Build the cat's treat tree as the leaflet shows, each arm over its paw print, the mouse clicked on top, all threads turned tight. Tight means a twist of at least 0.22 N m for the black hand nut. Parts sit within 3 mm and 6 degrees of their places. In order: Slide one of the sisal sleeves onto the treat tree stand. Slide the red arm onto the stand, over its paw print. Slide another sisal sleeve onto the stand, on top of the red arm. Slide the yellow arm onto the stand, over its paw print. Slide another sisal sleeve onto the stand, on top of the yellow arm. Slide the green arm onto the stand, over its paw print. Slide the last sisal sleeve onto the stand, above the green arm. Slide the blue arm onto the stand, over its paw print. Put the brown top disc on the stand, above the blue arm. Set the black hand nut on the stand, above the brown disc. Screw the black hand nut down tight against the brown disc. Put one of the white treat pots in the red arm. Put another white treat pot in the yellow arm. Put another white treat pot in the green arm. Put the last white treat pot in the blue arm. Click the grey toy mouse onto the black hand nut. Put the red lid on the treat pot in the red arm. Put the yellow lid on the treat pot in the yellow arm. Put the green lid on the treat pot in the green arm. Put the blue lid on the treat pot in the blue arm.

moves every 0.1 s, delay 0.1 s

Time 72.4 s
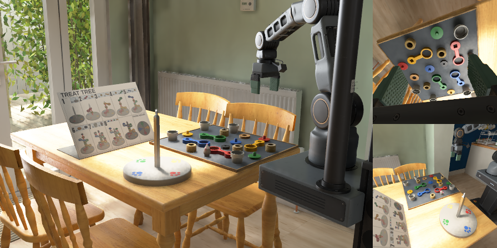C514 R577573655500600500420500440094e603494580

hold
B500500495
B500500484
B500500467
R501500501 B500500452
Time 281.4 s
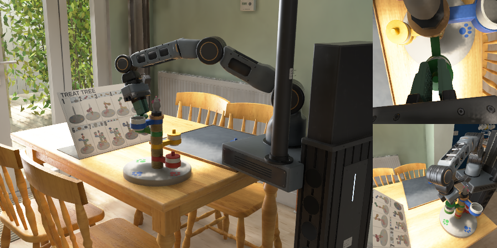C514 R459591637533590471434500425013e523530629

R500507501
R500513500
R500514500
R500510500500500500523
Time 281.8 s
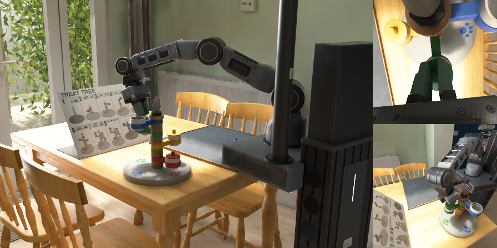C514 R459595638534590471434500425013e522531629

hold
hold
R500500500
hold
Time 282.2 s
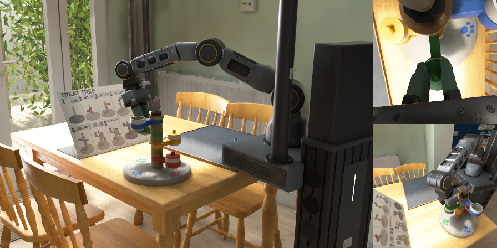C514 R459597638534590471434500425030e522532629

hold
hold
hold
R500491500
R502482502
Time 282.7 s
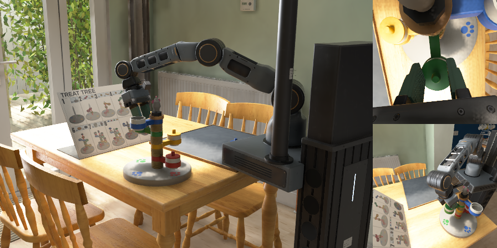C514 R459597638534590471434500425036e522532629

R510482507
R520488515500501500500
R532498524501504501500
R542508531502507502500
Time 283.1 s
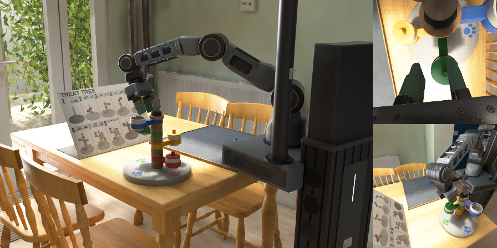C514 R466590642533590471433500426036e529522631

R546515533503510503500
R545519533505513504500
R545520534506517504500
R545520534507519504500
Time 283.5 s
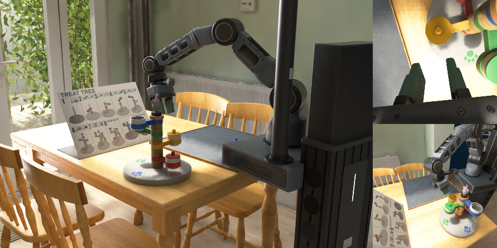C514 R486598657522593471421500439036e542511636

R545520534507519504500
R545520534507519503500
R545521534508519502500
R545521535509519502500
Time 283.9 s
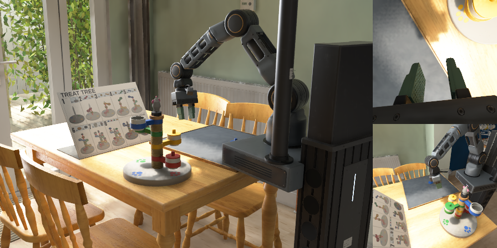C514 R506607672509597476406500465036e553506641

R546520535509518502500
R546520535508518501500
R545520535508519500500
R546520535508518499500
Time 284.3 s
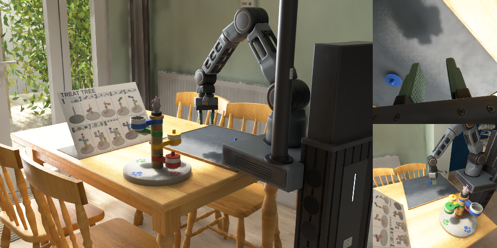C514 R524615686501599486401500489036e560505646

R547520535508516499500
R545520535506513499500
R542521532504509499500
R538521529503505499500
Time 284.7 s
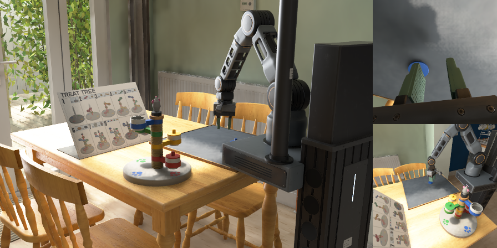C514 R547625703500600497401500516036e569509657

R527518521502502499500
R515514512
R506508506
R501503502500500500500
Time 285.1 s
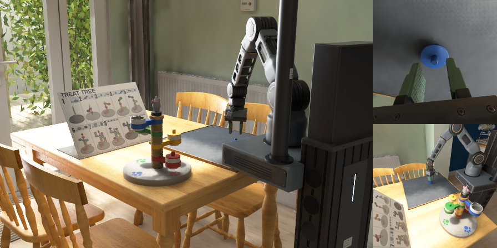C514 R557632710500600499402500519036e572514663

hold
hold
R500509500
R500517500
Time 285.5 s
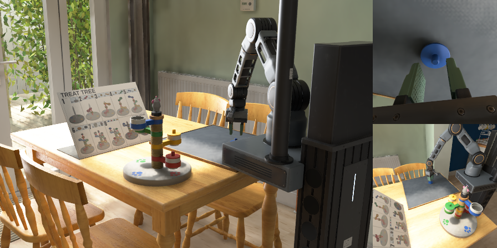C514 R557633710500600499402500519036e572515664

R500520500
R500517501
R500510500
hold
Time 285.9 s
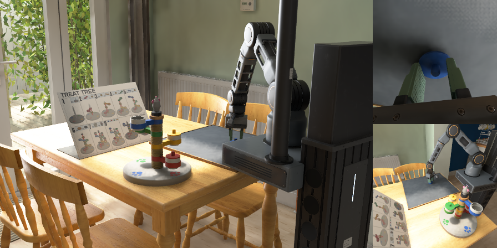C514 R557641710500600499402500519036e571519668

hold
R500500500500500500470
hold
hold
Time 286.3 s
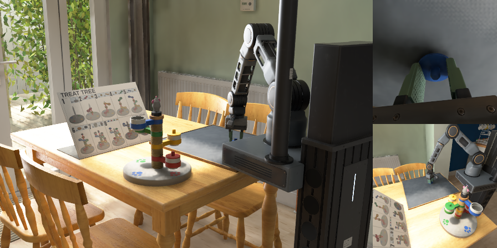C514 R557641710500600499402500519032e571519668

hold
hold
hold
hold
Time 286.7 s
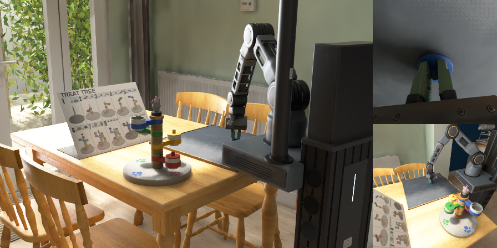C514 R557641710500600499402500519013e571519668

hold
R500489500
R499477499
R495462495500499500500
R491450491500497500500
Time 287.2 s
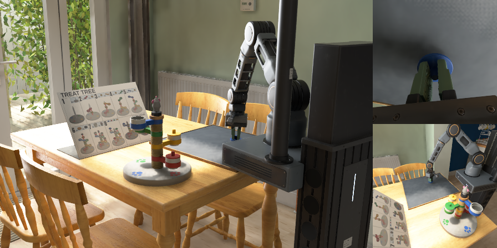C514 R557634710500600499402500519013e572513662

R484447483500495500500
R476450476500493500500
R469456469499490500500
R465464464499488500500
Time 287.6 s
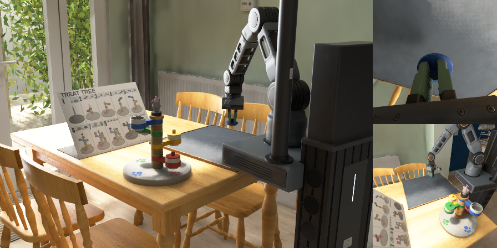C514 R548611702500600500401500510013e572500645

R461469461499486500500
R459473458499484500500
R459475458499483500500
R459475458499483500500
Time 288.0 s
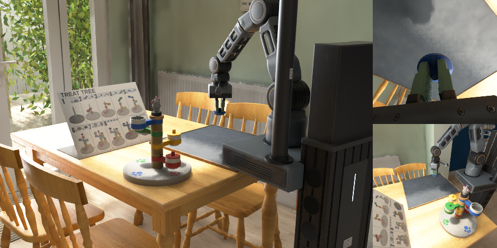C514 R531598684501600500401501488013e571494630

R458475458499483500500
R458475458499483500500
R459475458499483501500
R458474458499483501500
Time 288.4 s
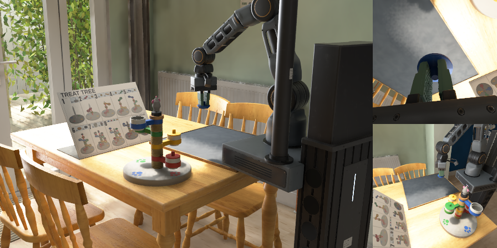C514 R513587666502600500407501463013e571493621

R458475457499483500500
R458475458499483500500
R458475458500483500500
R458475458500483500500
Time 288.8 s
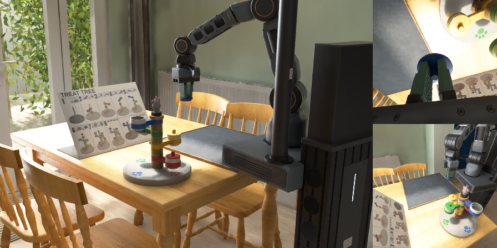C514 R498577649502600500418501443013e568493618

R457475457499483501500
R458476458499484501500
R457479457499485500500
R457486457499487500500
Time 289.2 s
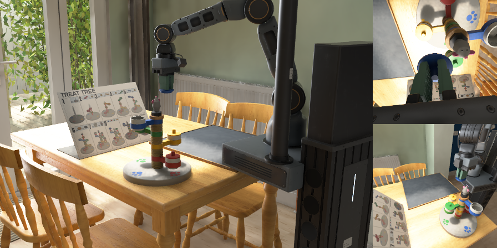C514 R477564629501600500437501422013e556497614

R459501459500489500500
R463516463500492500500
R473534473499495501500
R484545483499496501500
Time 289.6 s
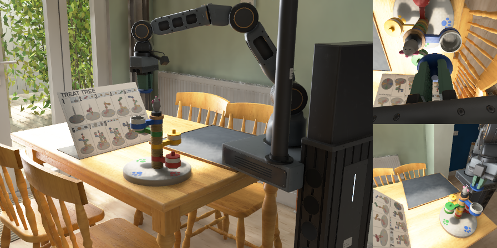C514 R460567612502600500449501414013e542505610

R492539492
R496527497
R500514500
hold
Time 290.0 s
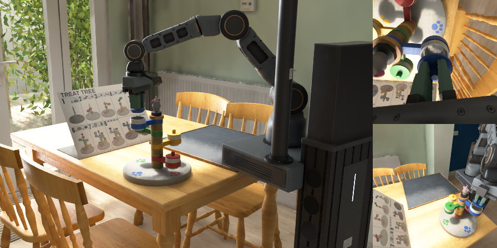C514 R457581608502600500451501413013e538508609

R500500500
hold
R500501500
R500507500
R500512500
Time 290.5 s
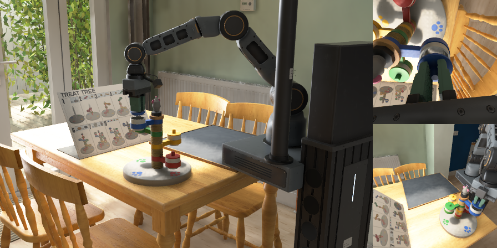C514 R457582608501600500451500413013e538508609

R500512500
R500509500500500500523
hold
R500501500
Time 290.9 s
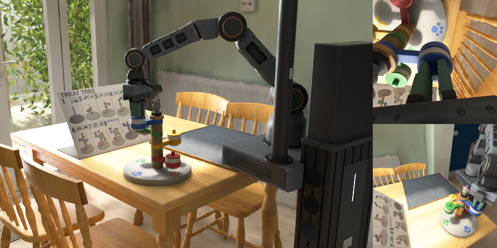C514 R457587608502600500451501413013e537509609

hold
hold
hold
hold
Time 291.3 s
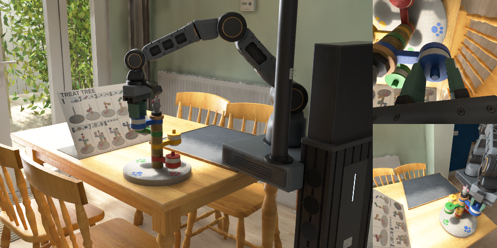C514 R457587608502600500451501413036e537509609

hold
R500491501
R502482501
R512474500
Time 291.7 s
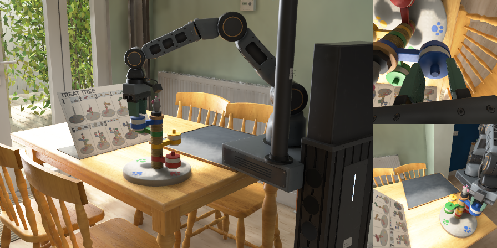C514 R458583609501600500451501413036e538508609

R524469499
R537469500
R546473500500500500540
R551477500500500500540
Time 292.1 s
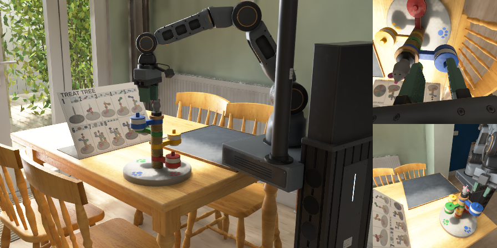C514 R473570608501600500451500413036e554498609

R553479500500500500540
R550482500500500499540
R544484500500500499540
R532489500500500499540
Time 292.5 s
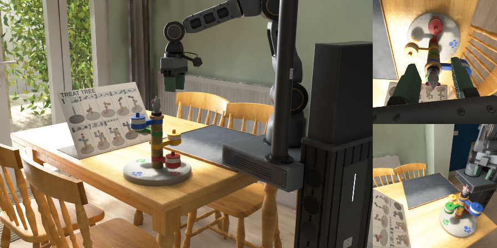C514 R494562608500600500451500413057e576491609

R521493500500500499537
R510497500
hold
hold
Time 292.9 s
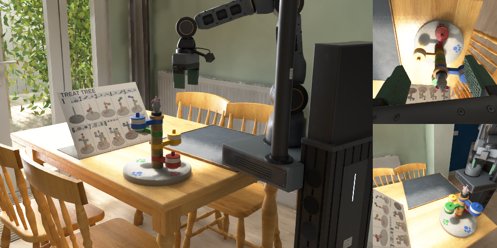C514 R500560608501600500451500413093e582490609

hold
hold
hold
hold
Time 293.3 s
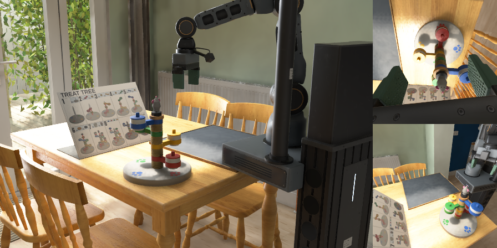C514 R500560608501600500451500413094e582490609

hold
hold
hold
hold
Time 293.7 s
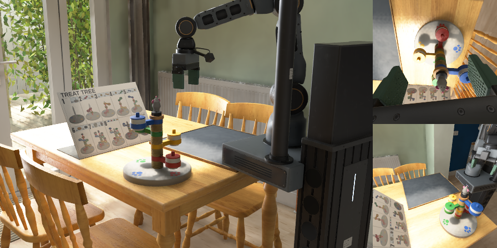C514 R500560608501600500451500413094e582490609

done
